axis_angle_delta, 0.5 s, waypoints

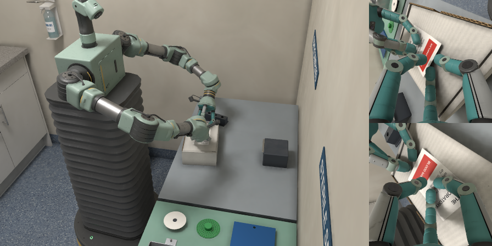R 500 74 97, -12 69 -72, 13 -71 -70, 13, tips 0 -15 147, 12 7 146, -12 7 147. L 485 149 100, 1 -82 -57, -87 27 -41, 14, tips 0 15 147, 13 -8 147, -13 -8 147. Base. Camera 906 -1306 1191, -27 77 -58, 95 31 -4

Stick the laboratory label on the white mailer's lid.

right position: -0.1 -0.1 -0.8; rotation: -0.92 0.37 0.09 0.4; gripper: 3.8; thumb: 0.0 0.0 0.0; index: 1.6 1.5 0.6; middle: -1.0 1.1 0.4
left position: 0.2 0.0 -0.1; rotation: -0.04 0.41 0.91 0.8; gripper: 1.5; thumb: 0.0 0.0 0.0; index: 0.0 0.0 -0.1; middle: 0.0 0.0 0.0
base: 0.0 0.0 0.0
